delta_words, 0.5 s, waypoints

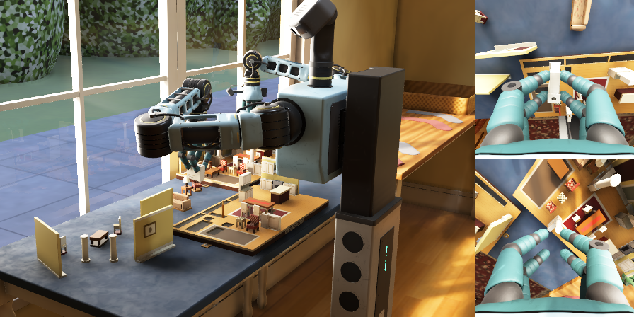R 55 470 2188, 0 100 0, -24 0 97, 16, tips 19 -17 131, 19 16 131, -19 16 131, -19 -17 131. L -116 507 1753, -1 100 0, 60 1 80, 9, tips 19 13 130, 19 -12 130, -19 -17 131, -19 14 131. Base. Camera 671, 0 27 96, 100 -1 0

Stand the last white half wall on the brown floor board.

R right 0 tipaway 0 open 1t500500500i500500500m500501500r500500500 L right 64 down 55 away 8 ccw 7 tipright 1 close 9t500493498i500512495m500515494r500485494 B500500500
